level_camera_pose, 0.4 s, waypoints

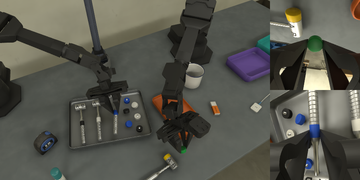R -72 660 468, 29 90 -31, -95 30 -1, 15. L 158 657 314, 24 87 -43, 80 7 59, 24. Camera 717, 0 76 65, 100 0 0
R482665367529590469405530499015 L539664328524587457580507559024

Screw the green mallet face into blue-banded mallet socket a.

R482659366531593479424537553006 L537651332511592463545529584014
